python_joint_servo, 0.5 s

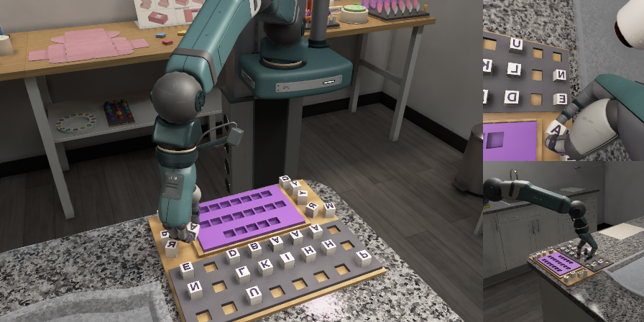R joints 38 58 54 55 -2, 600 -398 74, -33 22 -92, 75 -53 -40, 8, tips 15 30 124, 16 62 125, 7 44 69. Torso joints 682. Base. Camera 1143 -484 561, -80 26 -54, 31 95 0
arm.servo_j([0.656, 1.007, 0.938, 0.965, -0.042])
arm.gripper.move(0.008)
arm.move_thumb(0.015, 0.030, 0.124)
arm.move_index(0.016, 0.062, 0.125)
arm.move_middle(0.007, 0.044, 0.069)
torso.move(0.682)
base.move(0.000, 0.000, 0.000)

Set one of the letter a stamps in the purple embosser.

arm.servo_j([0.596, 0.969, 1.025, 0.979, -0.539])
arm.gripper.move(0.000)
arm.move_thumb(0.016, 0.035, 0.123)
arm.move_index(0.016, 0.056, 0.124)
arm.move_middle(0.006, 0.044, 0.069)
